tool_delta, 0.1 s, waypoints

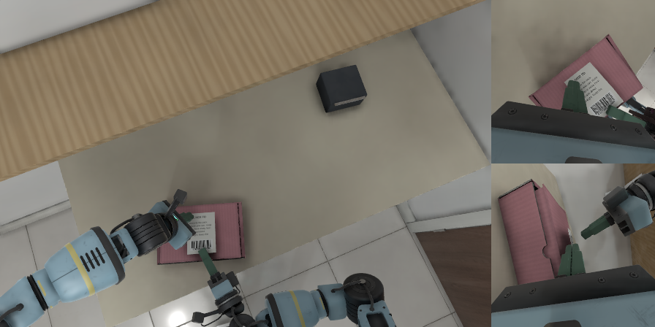R -104 955 -7, -50 14 86, 1 -99 17, 0. L -145 934 86, 27 93 25, 70 -1 -72, 0. Base. Camera 1069, 1 97 24, 100 -1 0

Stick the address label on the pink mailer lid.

R499492501500498499501 L509514536500500500500 B500500500
